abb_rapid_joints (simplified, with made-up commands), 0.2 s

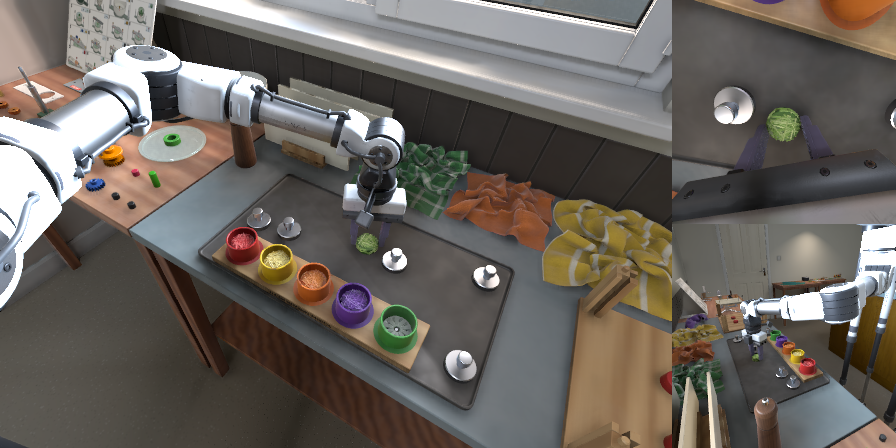R joints -28 87 101 99 -85 -80 -97, 714 -189 29, 0 0 -100, -42 91 1, 46. Torso joints 646. Base. Camera 248 -352 568, 62 32 -72, 49 -87 4
MoveAbsJ [-27.7,87.1,101.2,99.4,-85.4,-79.8,-97.2], v10, fine, tool0;
g_MoveTo 45.7;
Set_torso [645.7];
Set_base [0.0,0.0,0.0];

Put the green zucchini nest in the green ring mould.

MoveAbsJ [-27.7,88.2,99.5,100.4,-86.6,-81.2,-98.0], v100, fine, tool0;
g_MoveTo 44.3;
Set_base [-0.1,0.2,0.0];
